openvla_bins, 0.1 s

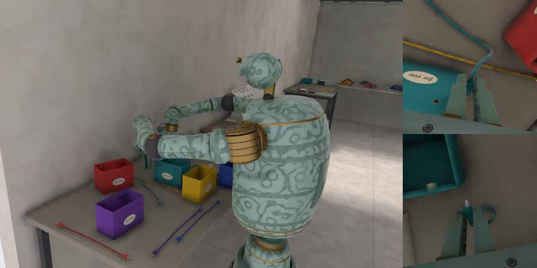R -167 101 1553, -12 98 17, -91 -18 38, 11. L -247 146 1403, 1 90 44, -90 -19 40, 11. Base. Camera 688, 6 -95 -31

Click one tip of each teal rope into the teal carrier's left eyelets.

128 128 128 128 128 128 0 128 128 128 128 128 128 1 128 128 128
